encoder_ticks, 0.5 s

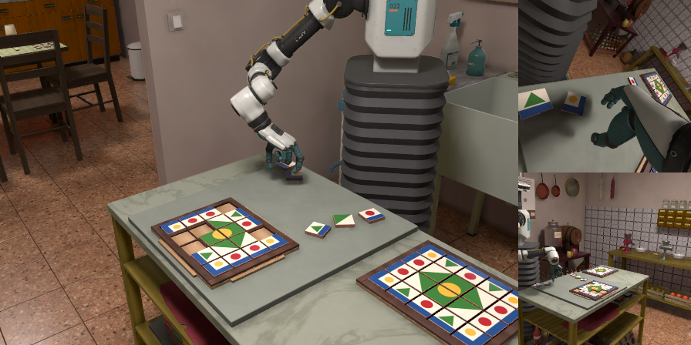R joints -7 49 111 83 -84 -69, 324 -316 80, 0 0 -100, 9 100 0, 61, tips 15 9 125, 24 84 126, 6 85 125, -10 40 66, -21 39 60. Torso joints 441. Base. Camera 1690 -73 751, -87 -20 -45, -21 98 -3
1971,2602,3312,2991,1097,1263,61,15,9,125,24,84,126,6,85,125,-10,40,66,-21,39,60,441,0,0,2048

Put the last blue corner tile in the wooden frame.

1899,2585,3368,2981,1050,1152,61,15,9,125,24,85,126,6,85,125,-10,40,66,-21,39,59,441,0,0,2048
